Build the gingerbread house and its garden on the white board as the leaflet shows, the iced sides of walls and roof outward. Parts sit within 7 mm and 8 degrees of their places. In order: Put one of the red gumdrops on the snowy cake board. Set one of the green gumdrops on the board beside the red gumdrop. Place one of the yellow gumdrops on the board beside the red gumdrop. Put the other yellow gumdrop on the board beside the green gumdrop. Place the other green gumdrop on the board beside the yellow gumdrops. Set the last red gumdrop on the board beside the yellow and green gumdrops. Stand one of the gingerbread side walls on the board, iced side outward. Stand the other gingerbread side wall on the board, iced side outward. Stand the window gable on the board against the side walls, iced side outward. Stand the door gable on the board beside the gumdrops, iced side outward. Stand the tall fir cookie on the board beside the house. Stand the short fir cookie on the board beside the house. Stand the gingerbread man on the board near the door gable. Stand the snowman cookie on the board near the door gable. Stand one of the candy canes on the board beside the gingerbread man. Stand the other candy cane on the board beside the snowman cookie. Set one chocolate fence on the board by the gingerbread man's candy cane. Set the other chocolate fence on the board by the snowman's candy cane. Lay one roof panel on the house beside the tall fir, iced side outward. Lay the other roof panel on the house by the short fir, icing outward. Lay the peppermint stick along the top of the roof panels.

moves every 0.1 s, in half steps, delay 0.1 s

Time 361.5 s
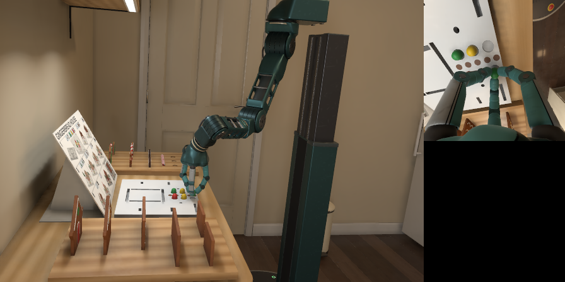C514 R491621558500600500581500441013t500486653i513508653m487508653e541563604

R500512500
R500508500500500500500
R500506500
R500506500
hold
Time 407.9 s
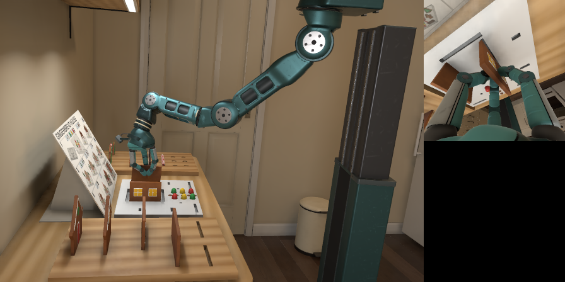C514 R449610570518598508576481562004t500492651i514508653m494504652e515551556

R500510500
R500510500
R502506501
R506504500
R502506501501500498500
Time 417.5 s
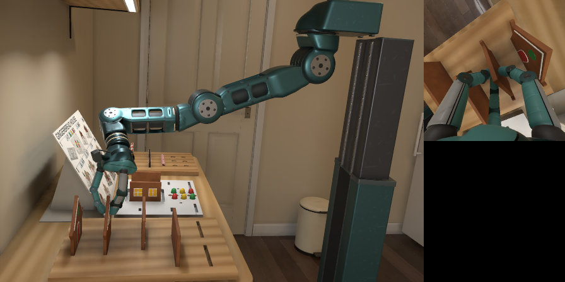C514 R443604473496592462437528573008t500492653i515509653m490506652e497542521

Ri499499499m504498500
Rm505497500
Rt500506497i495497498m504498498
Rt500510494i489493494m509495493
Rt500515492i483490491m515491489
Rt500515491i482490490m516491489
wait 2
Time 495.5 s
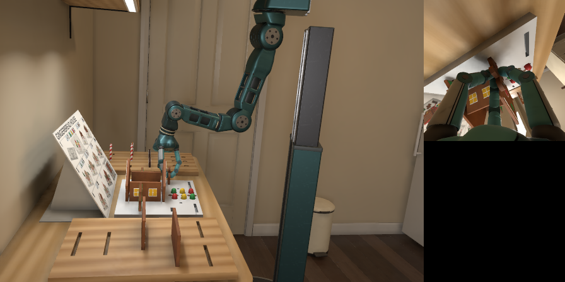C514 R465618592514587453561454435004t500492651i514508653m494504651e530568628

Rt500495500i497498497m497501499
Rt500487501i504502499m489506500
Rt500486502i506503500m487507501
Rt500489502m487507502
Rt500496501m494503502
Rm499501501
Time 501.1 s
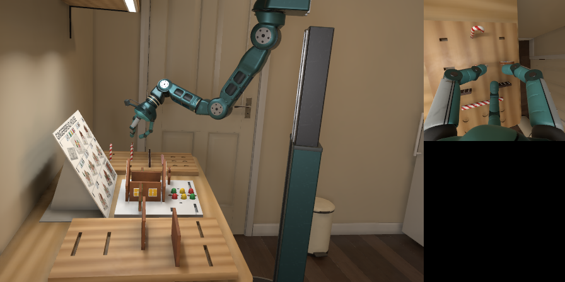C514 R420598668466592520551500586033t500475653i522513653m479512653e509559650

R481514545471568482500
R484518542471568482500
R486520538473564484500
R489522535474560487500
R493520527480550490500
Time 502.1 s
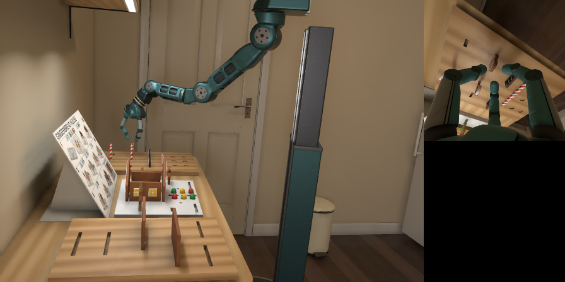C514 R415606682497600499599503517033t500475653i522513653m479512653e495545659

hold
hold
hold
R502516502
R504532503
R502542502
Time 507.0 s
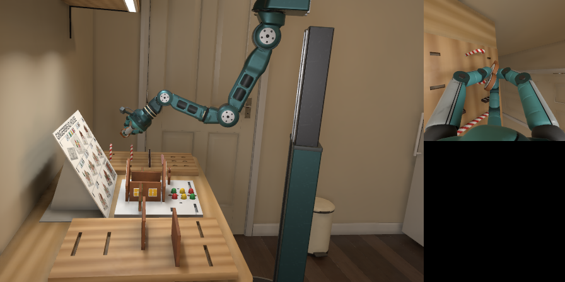C514 R415592649432551552527451583004t500485653i507504651m493504651e524567634

R538492412559438512500
R538492412559436510500
R538490412559436510500
R540490410559438512500
R540492410559438512500
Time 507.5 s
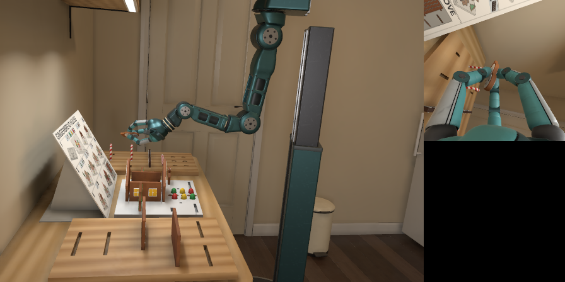C514 R425589623404519521493413548004t500485653i507504651m493504651e543570633

R540490410559436512500
R540488410559438512500
R542490411559438512500
R540490410558436514500
R540490410558436514500
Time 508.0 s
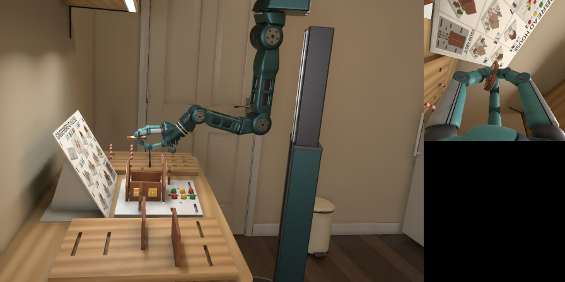C514 R437586597405510470493401488004t500485653i507504651m493504651e552571635

R540492410558438514500
R541492408558438516500
R540492410558438516500
R542492411560438516500
R544496411560436516500
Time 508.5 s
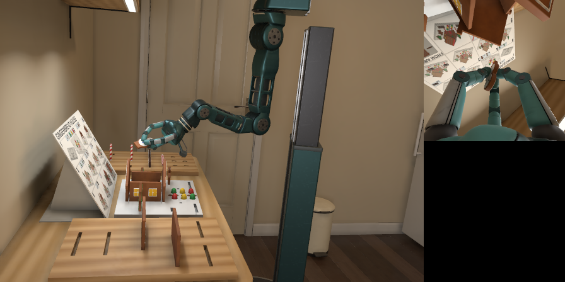C514 R449584571433527431528423442004t500485653i507504651m493504651e548571633

R546500413558436516500
R547508418558436516500
R548516424558436516500
R551522429558438516500
R554530433558438516500
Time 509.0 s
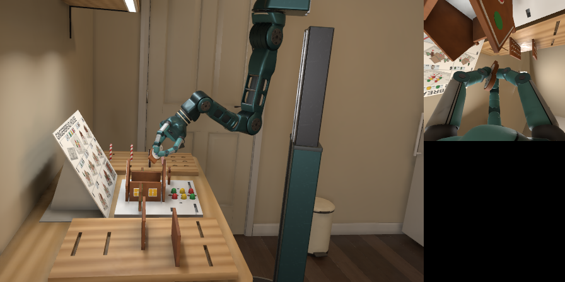C514 R464588549472562427574466442004t500485653i507504651m493504651e538569623

R553536439558436516500
R550542443558436516500
R543546449554438515500
R535552458552440515500
R522554472545446511500
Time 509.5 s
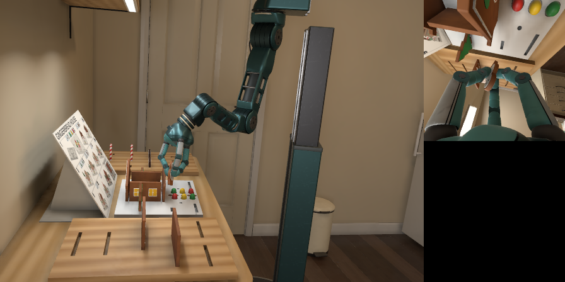C514 R477601535495592460599500487004t500485653i507504651m493504651e533565609

R509552484535456509500
R501544494525468507500
R498530502515480505500
R498514502507490504500
R498506502
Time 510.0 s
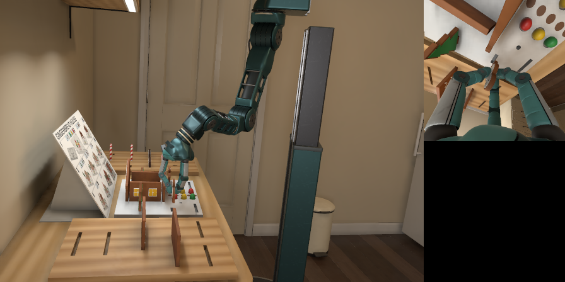C514 R478611533498598480599505515004t500485653i507504651m493504651e531562603

hold
hold
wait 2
R500502500498500500500
R500506500496500501500
R500510502496502501500
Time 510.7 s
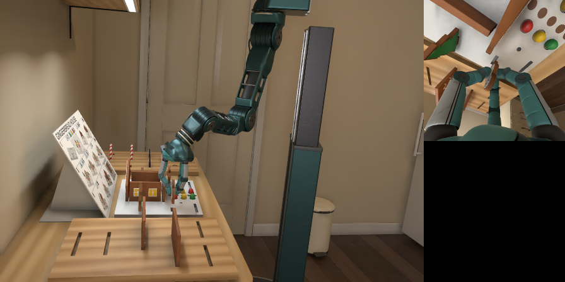C514 R478612533497598479599506515004t500485653i507504651m493504651e531563604

R500512502496502501500
R500512502496500501500
R500510502
R500510500
R500510500
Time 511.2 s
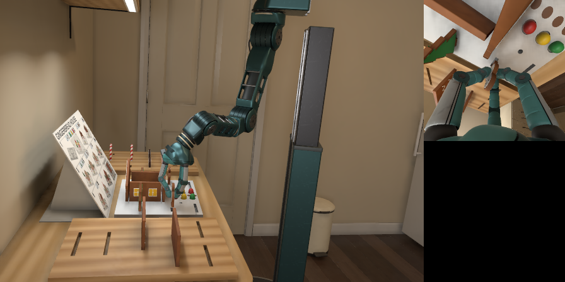C514 R478615534496597476599507514004t500485653i507504651m493504651e532563605

R500510500
R500508502
R499506504
R500504502504500501500
R501504496514500503500
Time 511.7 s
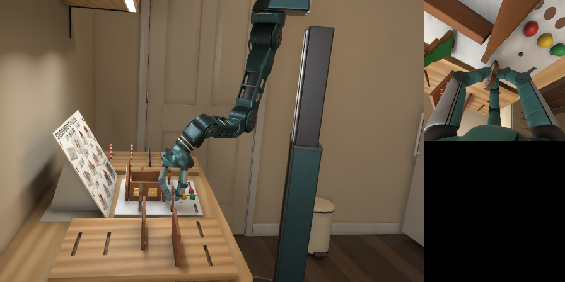C514 R478617534496597477599507514004t500485653i507504651m493504651e532563605

R502506492520500504500
R502508490520500502500
R502508490518500502500
R502506492516500503500
R501506496
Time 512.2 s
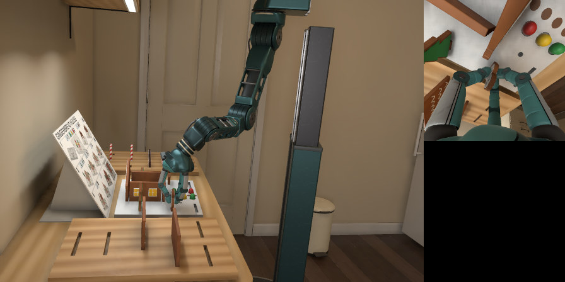C514 R478619532494600493599507515004t500485653i507504651m493504651e530559596

R500504498
R500502500
hold
hold
Rt500509496i494496496m507496496
Rt500501499i499499499m501499499
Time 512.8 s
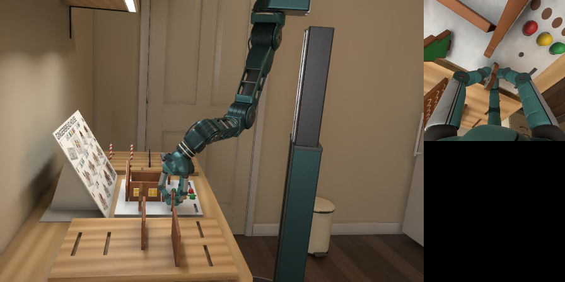C514 R478620532493600495599507515004t500485653i507504651m493504651e530558596

Rt500499500i501500500m499500500
Rt500499500i501501500m499501500
Rt500499500i502501500m498501500
Rt500498499i502501500m498501500
Rt500494499i509505500m491505500
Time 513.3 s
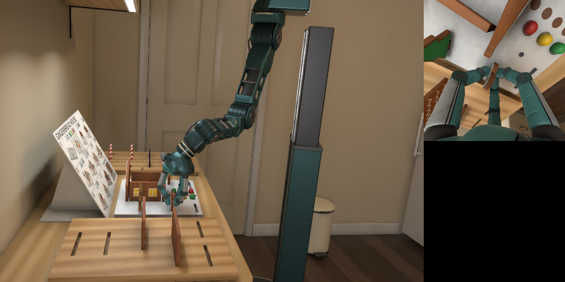C514 R478620532493600495599507515009t500481654i509505651m491505651e530558596

Rt500493499i510506501m490506501
Rt500497500
Rt500501500
hold
hold
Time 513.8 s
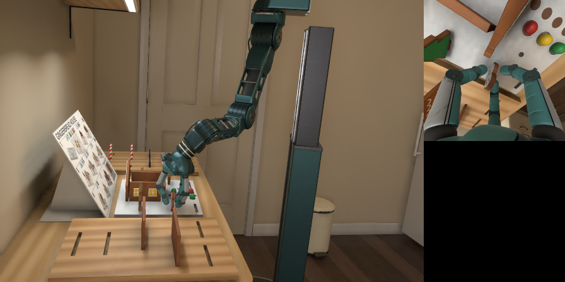C514 R478620532493600495599507515028t500477653i519511652m481511652e530558596

hold
hold
hold
hold
R500498500
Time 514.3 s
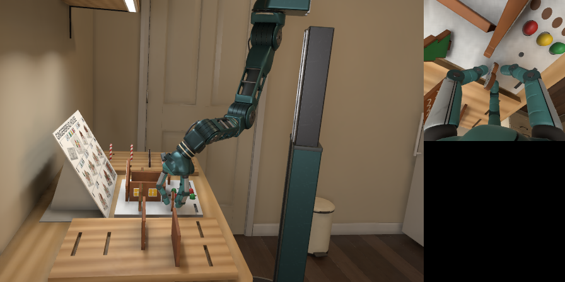C514 R478620532493600495599507515027t500478653i519511652m481511652e530558596

R500484502
R500466502
R500454502
R500448502
R493448505500502500500
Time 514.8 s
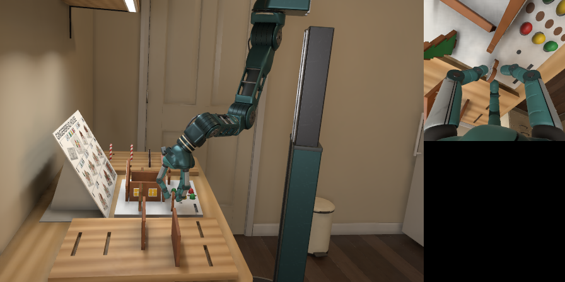C514 R478612532493600495599508515027t500478653i519511652m481511652e530559596

R484448511502504500500
R463444523504506501500
R440440535504508503500
R427440547503512505500
R425444558505512505500
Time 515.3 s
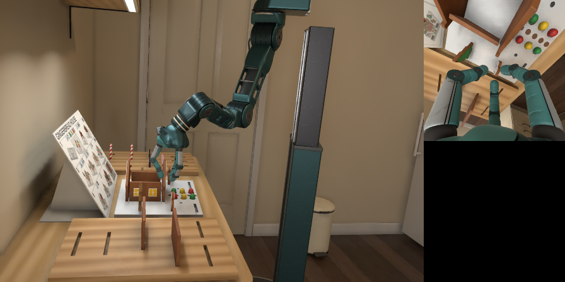C514 R468597538491600497599509510027t500478653i519511652m481511652e524557596

R427456569505512505500
R428468575505512505500
R431482582505512505500
R434492587505512505500
R437502591503512505500
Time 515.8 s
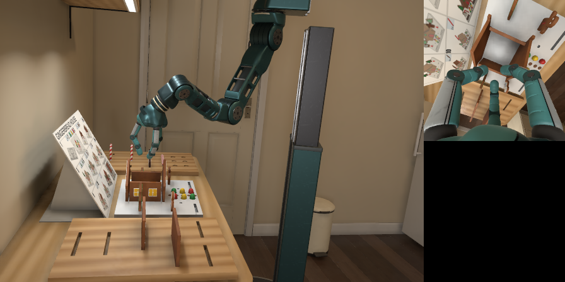C514 R448588559487599503599513499027t500478653i519511652m481511652e516556602

R439506592503512505500
R443510593503512505500
R443514593503512505500
R443516593503510505500
R445516593503510507500
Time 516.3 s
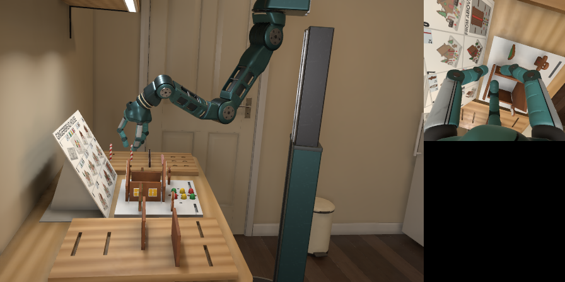C514 R431590584484598507598517488027t500478653i519511652m481511652e511557612

R446518595503510507500
R448518596503510507500
R448516596501510506500
R448516596501510506500
R450518596501510506500
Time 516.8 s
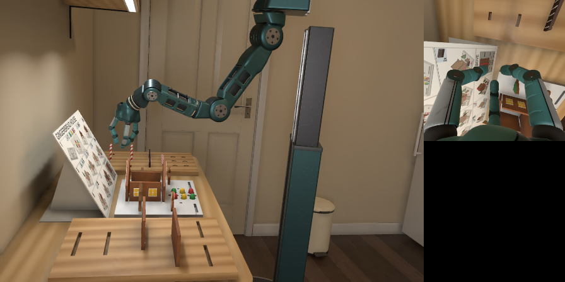C514 R416595611480597510595522479027t500478653i519511652m481511652e505557622

R452518596500510508500
R454518597502510509500
R456518599502508509500
R460516596500508508500
R464514591499508506500
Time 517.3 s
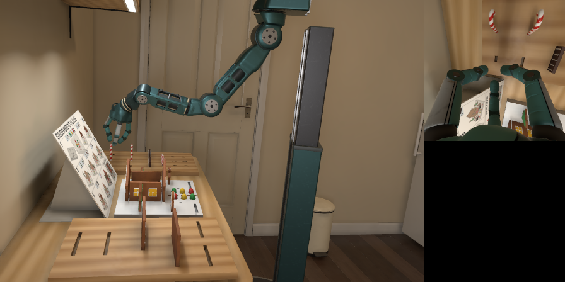C514 R403600638474596513591528471027t500478653i519511652m481511652e499553632

R473514576501506506500
R480510561501504506500
R488506540499504504500
R491502523
R498502510
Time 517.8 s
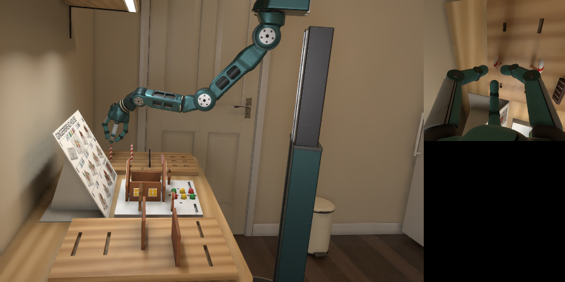C514 R397603655471595513589532466027t500478653i519511652m481511652e495550638

R500500502
hold
hold
hold
R495512497500508498500
R491524494501512496500
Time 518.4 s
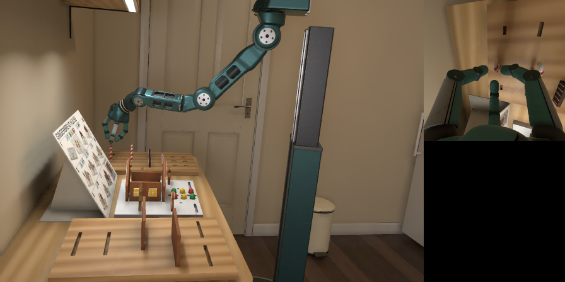C514 R396604655472595514588531464027t500478653i519511652m481511652e494549637

R493534495503508496500
R499546496
R501546496
R501538496
R502528498
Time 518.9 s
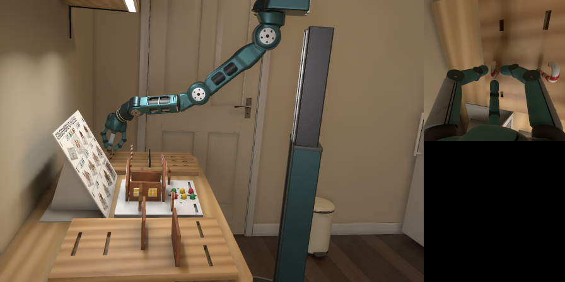C514 R395615654474595516587530461027t500478653i519511652m481511652e488544636

R502518498
hold
hold
R500500500
Rt500506500i496497500m504498500
hold
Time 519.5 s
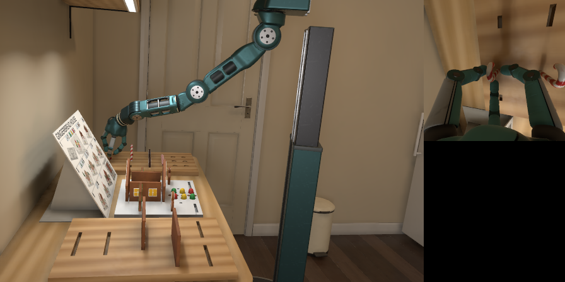C514 R396617654474595516587530461027t500478653i519511652m481511652e487543636

Rt500506500i496497500m504497500
Rt500506500i495497500m505497500
Rt500506500
Rt500506500i495497500m505497500
Rt500506500i495497500m505497500
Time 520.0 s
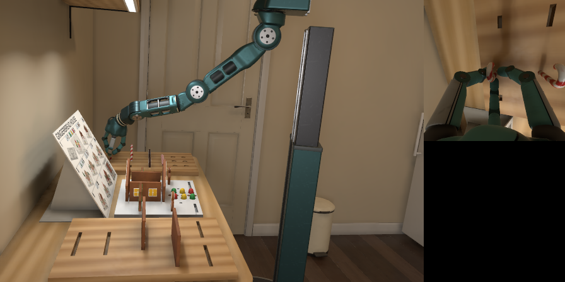C514 R396617654474595516587530461010t500488653i512507653m488507653e487543636

Rt500506500i495497500m505497500
Rt500503498i497498498m503498498
Rt500506496i492496495m507496495
Rt500509494i488493492m511494492
Rm511493493
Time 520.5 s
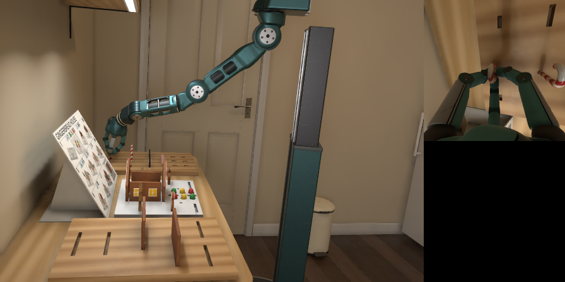C514 R396617654474595516587530461005t500491653i510506653m490506653e487543636

hold
hold
R500486500
R500474500
R501470494
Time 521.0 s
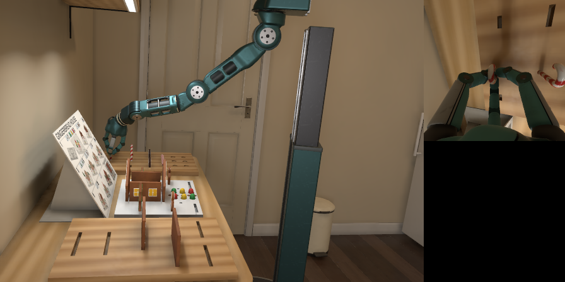C514 R396615654474595516587530461004t500492652i510506653m490506652e489545636

R505470487
R516476462
R527478436500502498500
R541478418
R548478412502502498500
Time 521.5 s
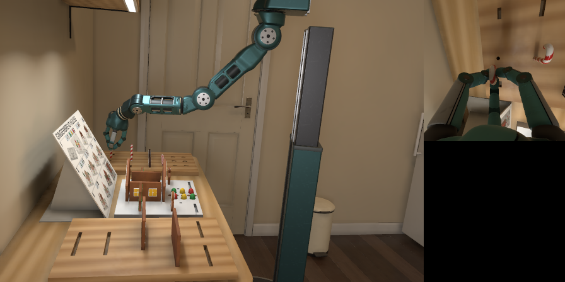C514 R400608644475595516587530461004t500492652i510506653m490506652e497552630

R556480411
R560480416500500498500
R565482419498500498500
R567482422498500498500
R570482424499500496500
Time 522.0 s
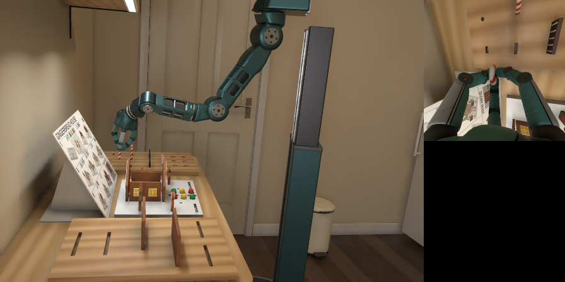C514 R417603620475595517587529461004t500492652i510506653m490506652e511560622

R574480427
R577478432
R580478434498498498500
R584478437499498496500
R585480440
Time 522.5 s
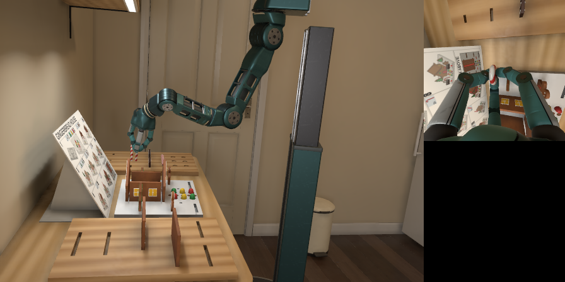C514 R438597601477596516588528461004t500492652i510506653m490506652e523564617

R587482444498498498500
R588488446499498496500
R592500449499498496500
R591514451501496496500i488494493m511495494
R577536460
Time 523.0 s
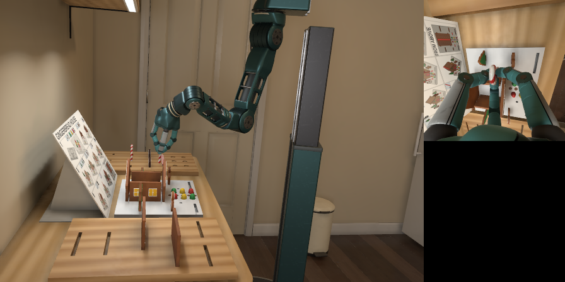C514 R463594586479597515589525463004t500492652i510506653m490506652e534567616

R560554467500496498500i488494493m511495494
R539558477t500507496i488494493m511495494
R525552485500498498500i488494493m511495494
R516538491i488494493m511495494
R509522496i488494493m511495494
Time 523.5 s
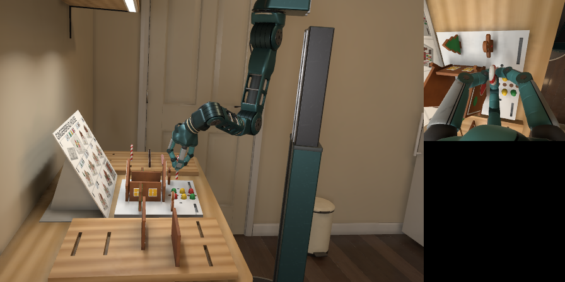C514 R476608579479597515590525465004t500492652i510506652m490506652e540568618

R502510498i488494493m511495494
Ri488494493m511495494
R500500500i488495493m511495494
Ri488495493m511495494
Ri488495493m511495494
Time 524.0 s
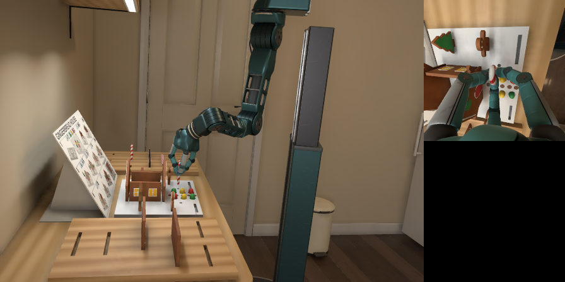C514 R477610579480597515591525465004t500492652i510506652m490506652e540568619

Ri488495493m511495494
Ri487495493m511495494
Ri487495493m512495494
Ri487495493m512495494
R500504502500504498500i487495493m512495494
R498508502501508496500i487495493m512495494
R498510502501512496500i487495493m512495494
R498512502500510498500i487495493m512495494
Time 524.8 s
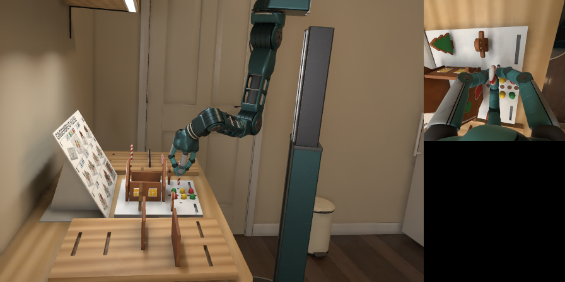C514 R477611579482597516590523462004t500492652i510506652m490506652e539568617

R498512502500506498500i487495493m512495494
R500510500i487495493m512495494
R500508500i487495493m512495494
R500508500i487495493m512495494
R500508500i487495493m512495493
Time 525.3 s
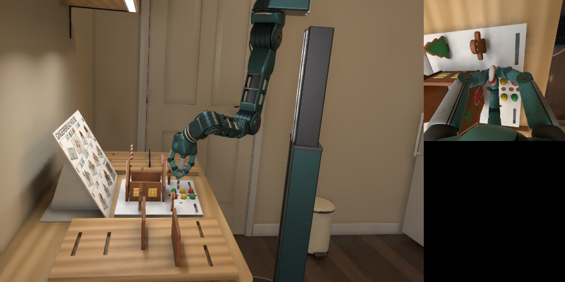C514 R476614579484597517588522458004t500492652i510506652m490506652e538568616

R500508500i487495493m512495493
R500508500t500507497i487495493m512495493
R500510502i487495493m512496494
R500510502498500500500i487495493m512496494
R499510504492500498500i487495493m512496494
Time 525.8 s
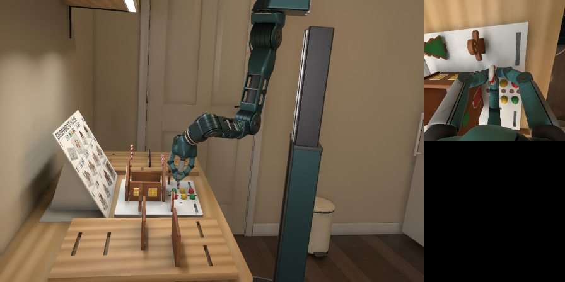C514 R476616579484597517588522458004t500492652i510506652m490506652e538568617

R501508506488500498500i487495493m512496493
Ri487495493m512496493
R500500502i487495493m512496493
Ri487495493m512496494
Ri487495493m512496494
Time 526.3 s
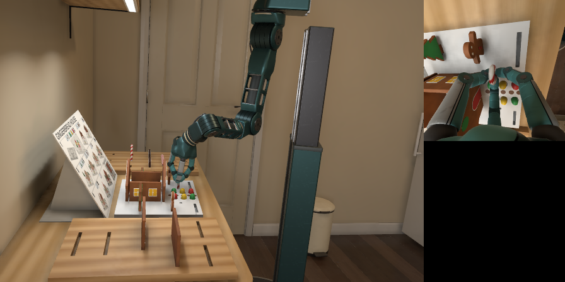C514 R476617580485598511588519457004t500492652i510506652m490506652e539568619

Rt500505497i491497495m508497496
Rt500501499i498499499m502499499
Rt500499500i501500500m499500500
Rt500499500i501501500m499501500
Rt500498500i501501500m498501500
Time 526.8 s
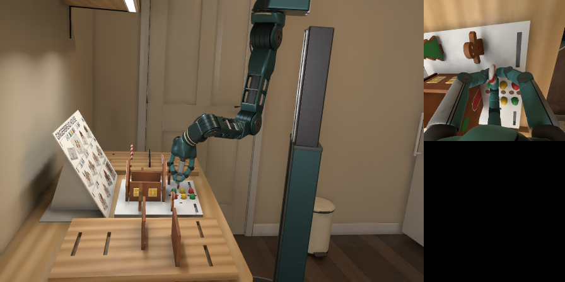C514 R476617580485598512588519457007t500490653i511507653m489506652e539568619

Rt500497500i502501500
Rt500492500i505503500m494503500
Rt500492500
Rm497502500
hold
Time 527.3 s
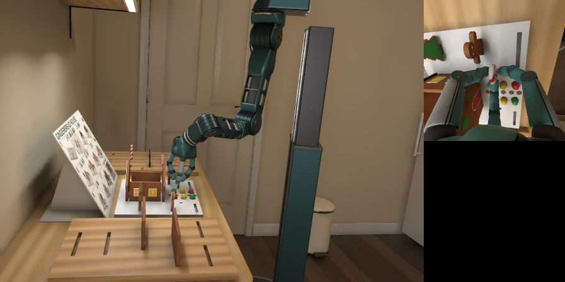C514 R476617580485598512588519457021t500481653i516510653m484509652e539568619

hold
hold
R500484500
R500466500
R500456500
R500450500
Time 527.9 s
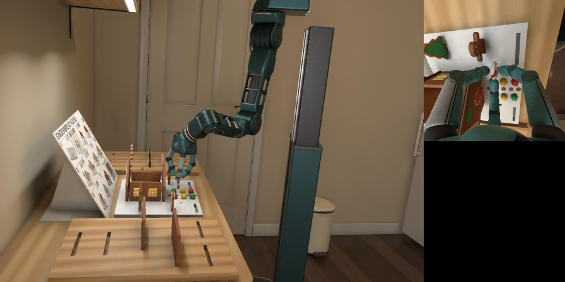C514 R476611580485598511588519457022t500481653i517510653m484509652e539568619

R498448502
R488452508500502498500t500497500i502501500m498501500
R466458526504502493500m497502500
R444462546504500489500i502501500
R429470561505500487500
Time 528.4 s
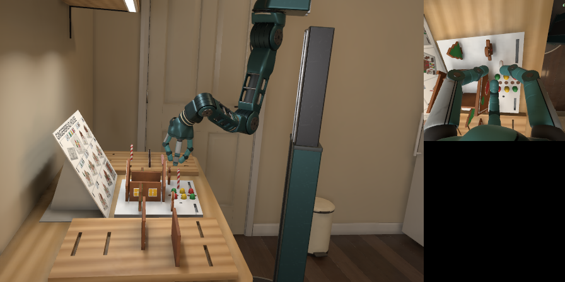C514 R470599585490599513589515457026t500478653i518511653m481511652e533567616

R422480572507500487500
R424488576507498487500
R427494579505498487500
R429498582505498487500
R431502582504498489500
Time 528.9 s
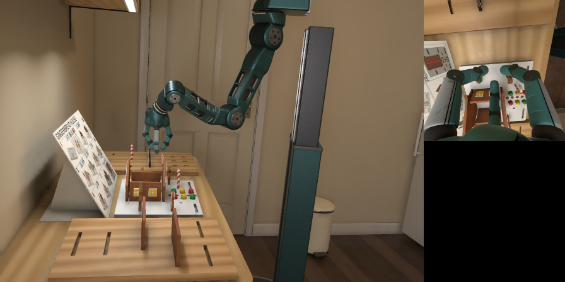C514 R449596607503598518591504458028t500478653i519511653m481511652e518563618

R433506582504498489500
R434508585504498489500
R436508585504496491500
R438508586504496491500
R442510588502496490500
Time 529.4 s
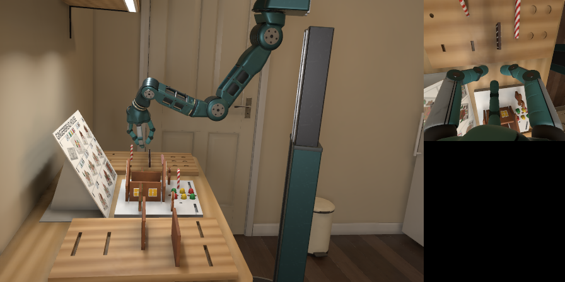C514 R432598630514597522592495461028t500478653i519511653m481511652e503555624

R443510591502496492500
R450512588502496492500
R459512582500496492500
R470512569499496496500
R479510555500496498500
